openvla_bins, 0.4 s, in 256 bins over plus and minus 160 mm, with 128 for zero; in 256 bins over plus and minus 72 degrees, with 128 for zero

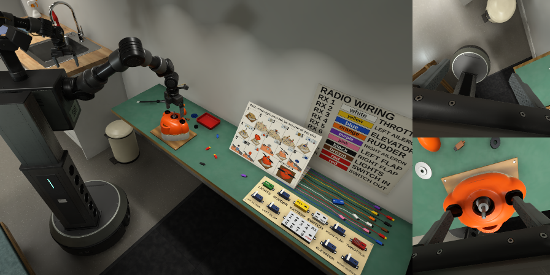R -184 -157 1540, 0 72 69, 73 47 -49, 110. L -884 -464 1673, 0 72 69, 99 -7 8, 110. Base. Camera 1113, 0 -72 -69

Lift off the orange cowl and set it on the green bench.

126 150 145 128 127 128 255 128 128 128 128 128 128 255 128 128 128
